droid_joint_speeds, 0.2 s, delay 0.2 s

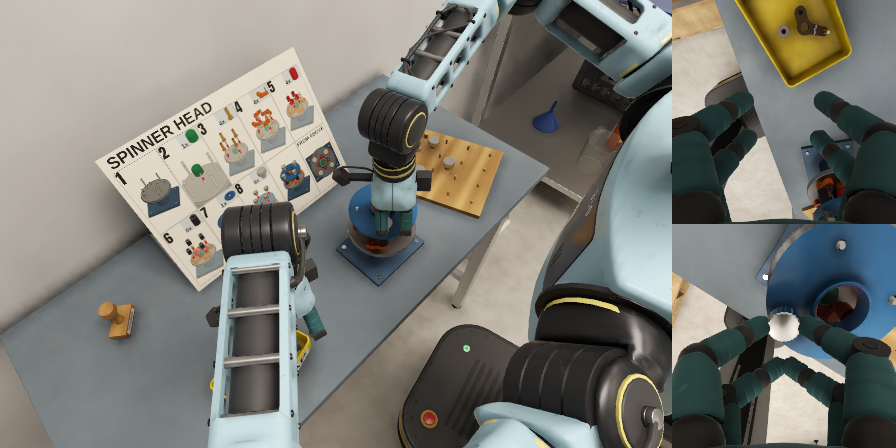R joints 113 8 -105 101 115 -77 150, 352 41 161, -8 -4 -100, 45 -89 0, 18, tips 19 -17 130, 19 17 131, -19 5 126, -19 -5 126. L joints 128 72 -122 125 -79 87 25, 386 275 175, 0 0 -100, 91 -42 0, 46, tips 19 31 131, 19 -31 131, -19 -32 131, -19 31 131. Torso joints 664. Base. Camera 184 406 739, 36 -44 -82, -82 -57 -5

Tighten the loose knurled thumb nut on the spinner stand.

[-0.16, -0.04, 0.16, -0.07, -0.30, -0.25, -2.12, 0.77, 0.000, 0.000, 0.000, 0.000, 0.000, 0.000, 0.000, 0.000, 0.000, 0.000, 0.000, 0.000, 0.00, 0.01, 0.00, 0.00, 0.00, 0.00, -0.01, 0.59, 0.000, 0.000, 0.000, 0.000, 0.000, 0.000, 0.000, 0.000, 0.000, 0.000, 0.000, 0.000, 0.001, 0.000, 0.000, 0.00]
